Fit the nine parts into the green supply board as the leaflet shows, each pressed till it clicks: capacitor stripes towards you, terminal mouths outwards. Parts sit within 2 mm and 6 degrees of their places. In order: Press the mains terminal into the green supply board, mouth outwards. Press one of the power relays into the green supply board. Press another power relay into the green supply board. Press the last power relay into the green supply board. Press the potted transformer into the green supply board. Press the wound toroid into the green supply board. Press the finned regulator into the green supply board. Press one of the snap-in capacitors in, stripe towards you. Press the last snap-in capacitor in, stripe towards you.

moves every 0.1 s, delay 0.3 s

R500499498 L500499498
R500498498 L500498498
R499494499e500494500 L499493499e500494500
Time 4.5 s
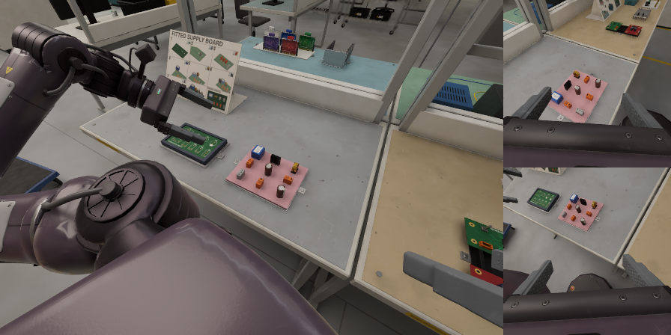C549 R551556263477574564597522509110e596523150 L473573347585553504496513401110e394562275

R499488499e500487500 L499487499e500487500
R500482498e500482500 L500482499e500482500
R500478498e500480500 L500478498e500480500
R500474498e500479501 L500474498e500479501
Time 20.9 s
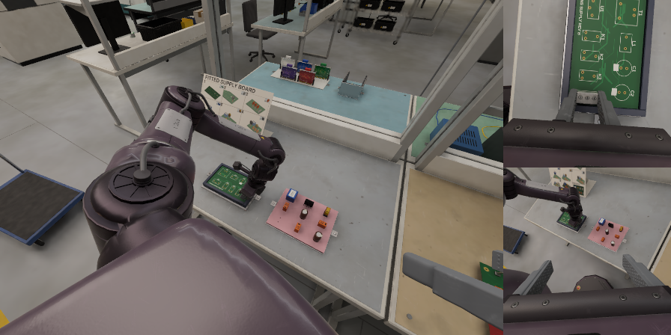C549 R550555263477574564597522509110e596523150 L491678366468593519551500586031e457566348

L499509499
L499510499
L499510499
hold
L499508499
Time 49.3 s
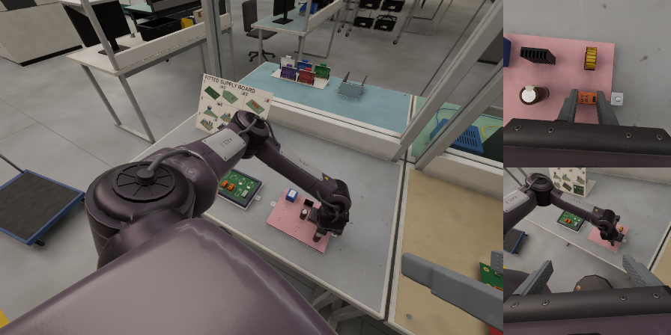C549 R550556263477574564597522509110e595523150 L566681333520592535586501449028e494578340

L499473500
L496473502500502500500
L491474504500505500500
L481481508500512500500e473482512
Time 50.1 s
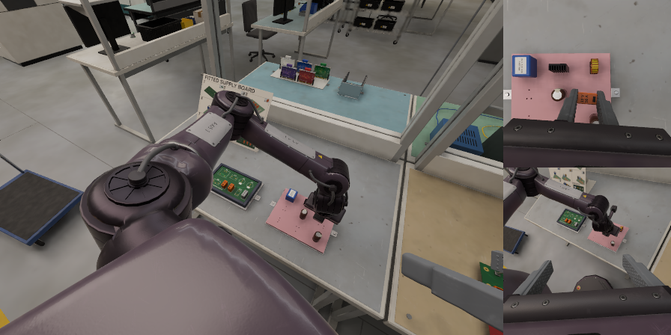C549 R550555263477574564597522509110e595523150 L560663336525592532578501438028e485568346

L449500522500526499500
L447500523500527499500
L447500522500527500500
L447501522500527500500
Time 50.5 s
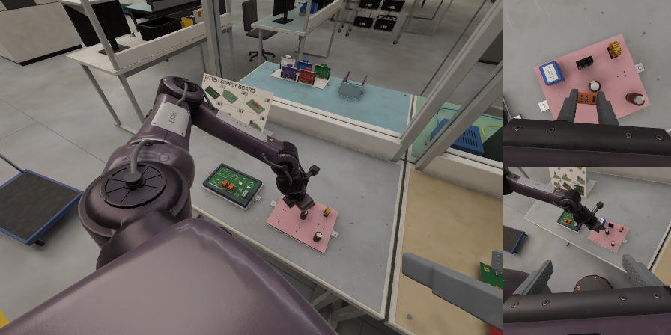C549 R550555263477574564597522509110e596523150 L541662345534592520550500413028e457561348

L447500523501526500500
L447500522501526500500
L449500520500526500500
L454501518500526501500
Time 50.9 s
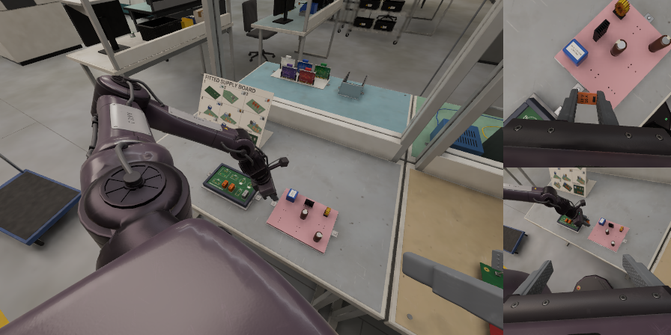C549 R550555263477574564597522509110e596523150 L518663355540591504511500401028e431557340

L458503516500526501500
L464507514500523500500
L470511511500519500500
L482517506500513501500
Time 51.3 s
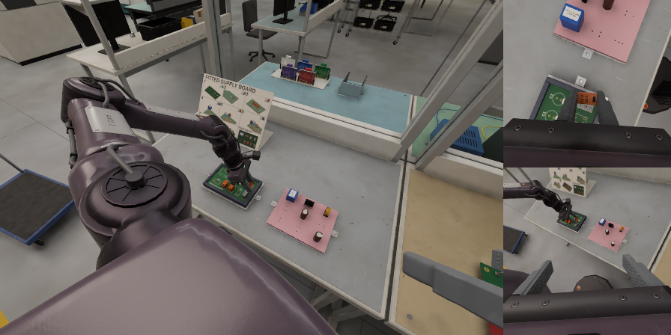C549 R551555263477574564597522509110e596523150 L497663364539592489472500404028e422555334

L492522502501506501500
L497519499
L498512498
L500506498500500500500
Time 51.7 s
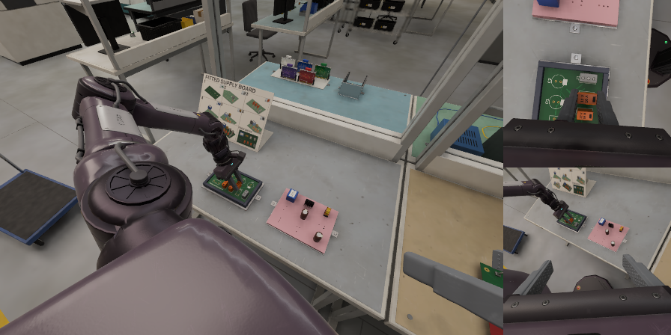C549 R551555263477574564597522509110e596523150 L486670369535592479449499414028e426556336

L500502499
L500500499
hold
hold
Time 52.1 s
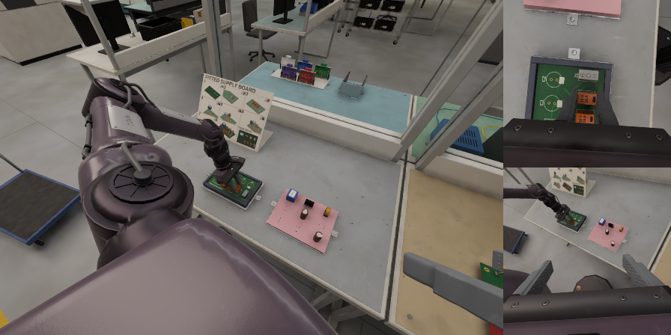C549 R551555263477574564597522509110e596523150 L485675369534592479449500414028e429557338

L500499499
hold
L501502498
L501504498
L501503499
hold
L498499499
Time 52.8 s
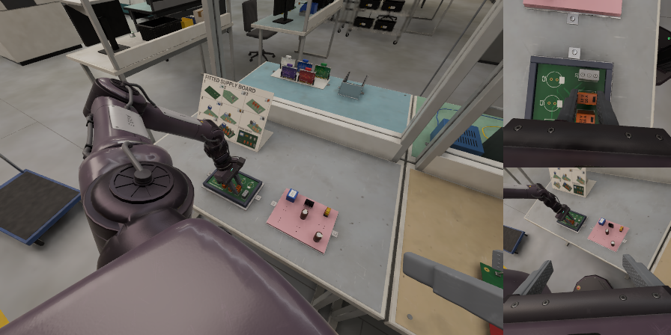C549 R551555263477574564597522509110e596523150 L485676369534592479449500414028e429558338

hold
L498499497
L500500497
hold
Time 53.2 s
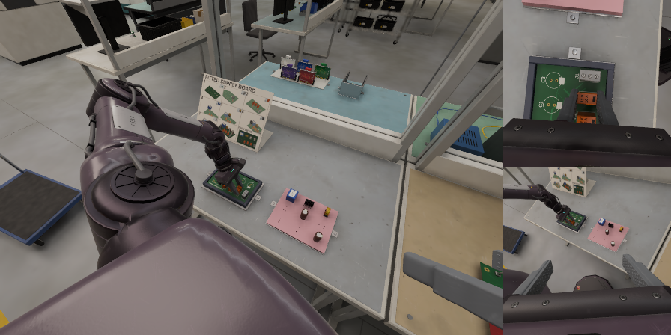C549 R551555263477574564597522509110e596523150 L485677369534592479449500414028e430558339

L502500498
L501502499
L500503500
L499502499
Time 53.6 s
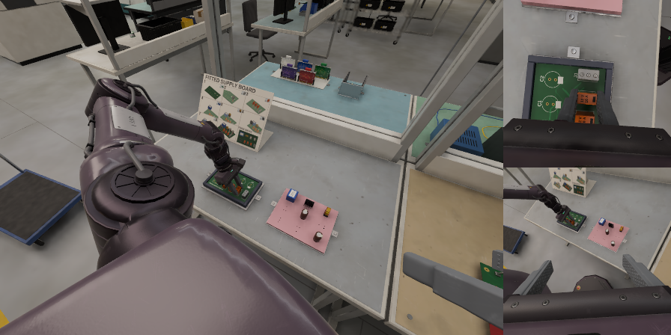C549 R551555263477574564597522509110e596523150 L485677369534592480449500414028e430558339

hold
hold
hold
L499504499
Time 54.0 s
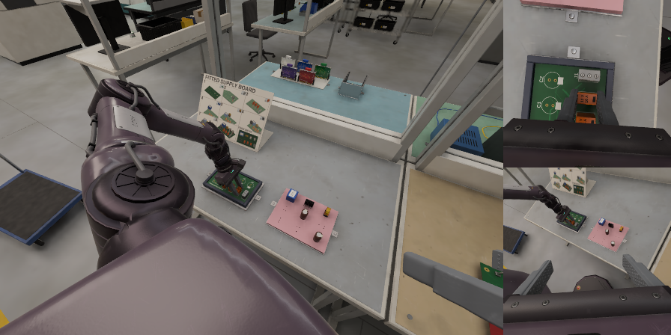C549 R551555263477574564597522509110e596523150 L486678369534592479449500414028e430558339

L499506499
L499509499
L499510499
L500510499
hold
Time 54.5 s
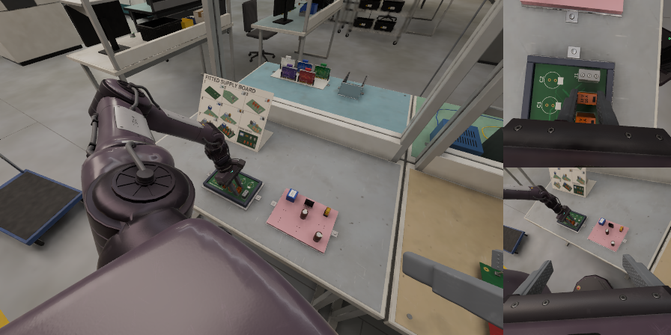C549 R551555263477574564597522509110e596523151 L486678369535591479449500414028e431559340

L499508499
L499506499
L499504499
L500503499
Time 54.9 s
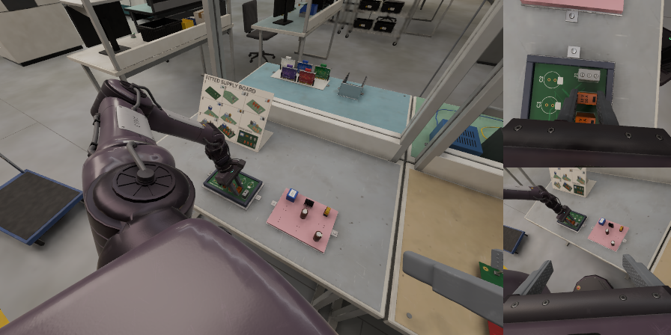C549 R551555264477574564597522509110e596523152 L486678370535591480449500414028e432559341

hold
hold
hold
hold
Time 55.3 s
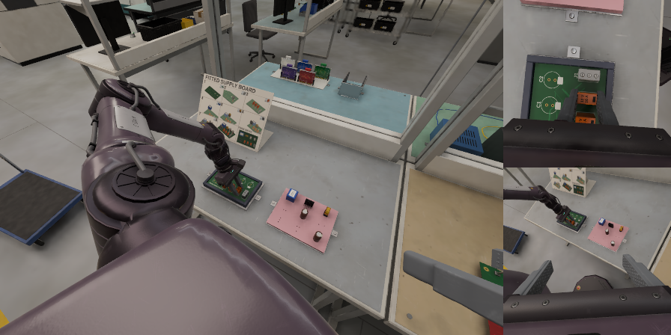C549 R551555263477574564597522509110e596523151 L486678369535592480449500414028e431559340

L500503499500500500528
hold
hold
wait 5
L499500498
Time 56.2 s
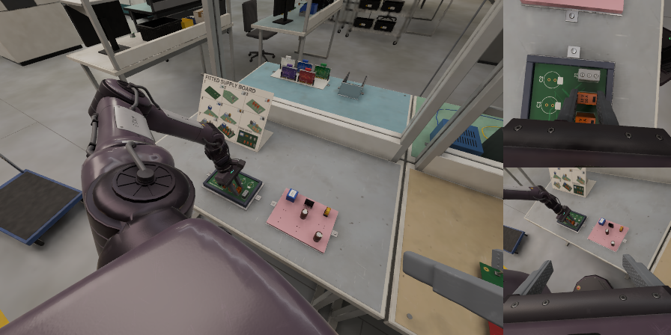C549 R551555263477574564597522509110e596523151 L486678369535592480449500414028e431559340

hold
L496495493
L496486493
L498477493499497501500
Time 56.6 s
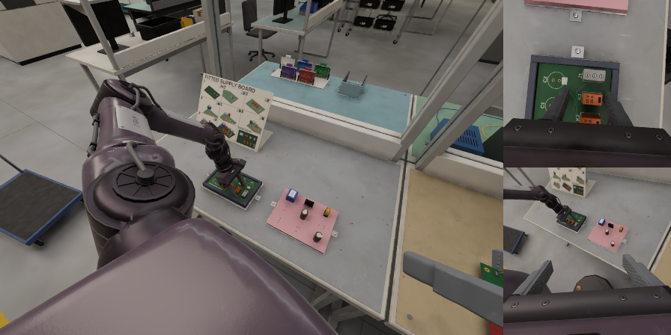C549 R550555263477574564597522509110e596523149 L486679369535592480449501414055e431559338

L502471496499492501500
L511476499499483500500
L519485501499470500500
L523492502499462500500
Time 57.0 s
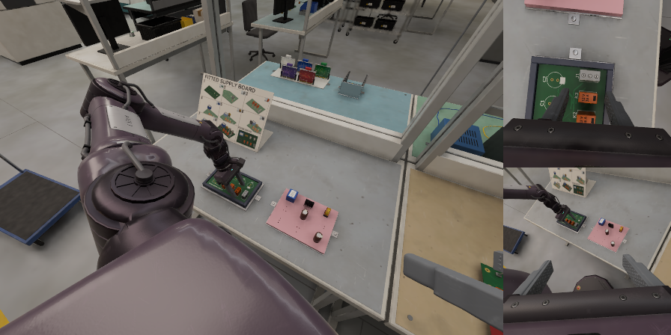C549 R550555262477574564597522509110e596523149 L485674368535592481451501413056e427557336

L524494502500460499500e493500494
L524495500501459499500e498502498
L524496499501459499500e506502504
L527497499500459499500
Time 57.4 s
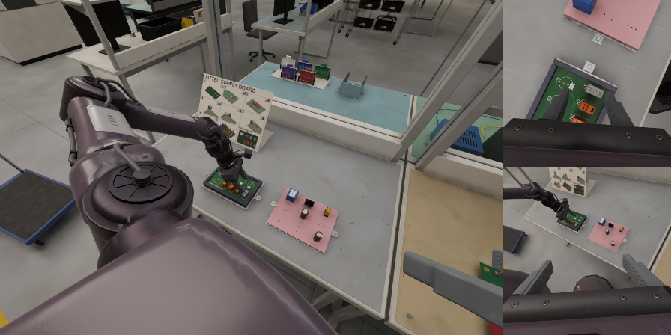C549 R551555263477574564597522509110e596523150 L493667369540592495489500401056e422554333

L528499499500459500500
L530499499500460500500e535507523
L530499498500459500500e546505526
L530497498501459500500
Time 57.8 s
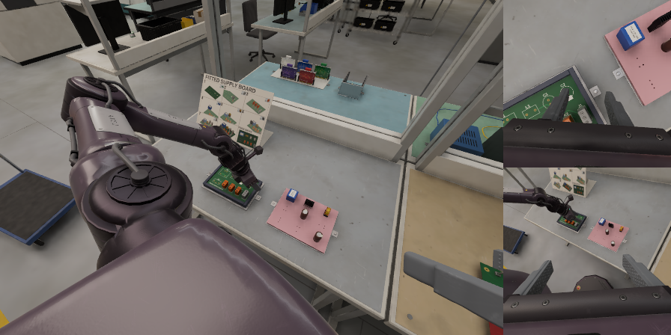C549 R551555263478574564597522509110e596523150 L504665370536591520550500413056e424555335

L528498497501460500500
L527498496501460500500
L525499495501460500500
L523500495500459500500
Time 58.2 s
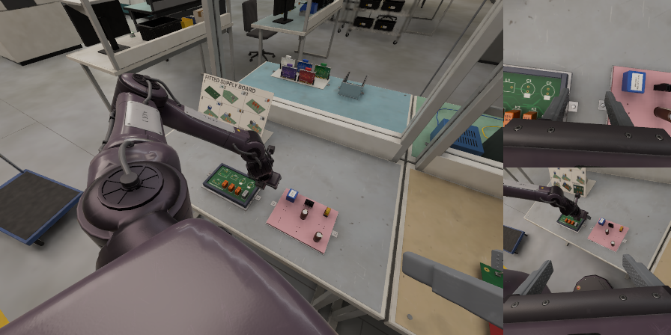C549 R550555263477574564597522509110e596523150 L517665369517591537591500458056e442558345

L520501494499459501500e565514495
L518502493500459501500e566505490
L517503493500459501500e565498485
L516504494500463500500e558496482
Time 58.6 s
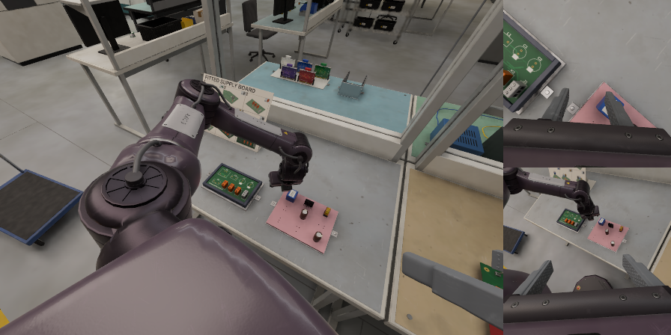C549 R550555263478574564597522509110e595523150 L529665369493591542598499518056e470564349

L513505495501469500500e546501481
L510506496501477500500e532508483
L505508497500486500500
L501507498500493500500
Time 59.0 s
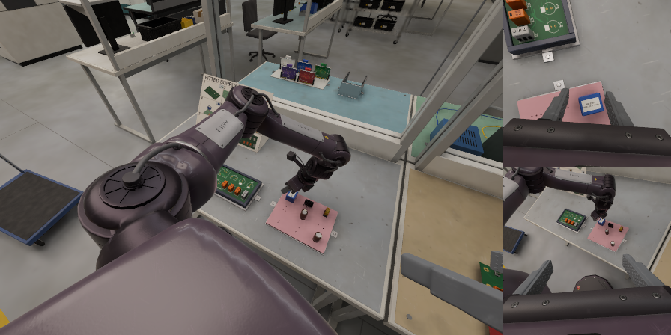C549 R550556263477574564597522509110e595523150 L536667366470591530571500570056e496564343

L499504499
L499502499
hold
hold
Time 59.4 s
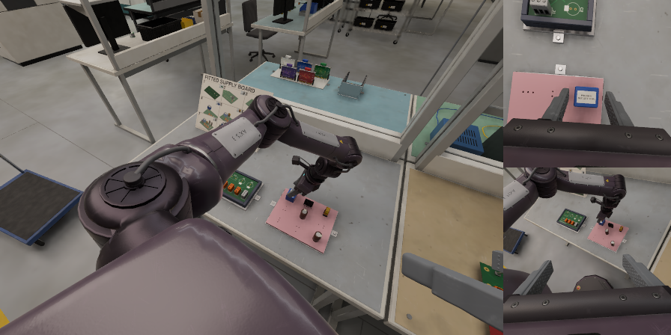C549 R550555263477574564597522509110e595523150 L540670365463590522551500586056e505567338

L499509500
L498518500
L498519499
L499515499
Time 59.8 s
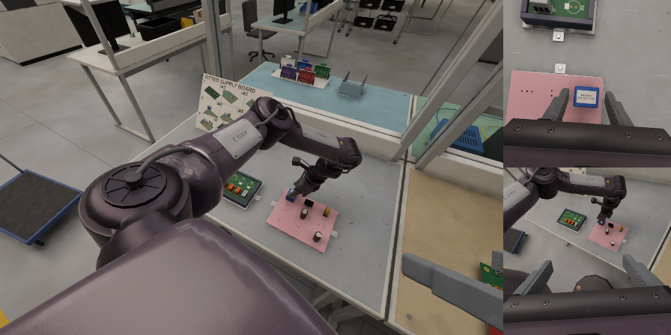C549 R550555263477574564597522509110e595523150 L540671365463590522551500586056e505568338

L499509499
L499503499
L499500499
hold
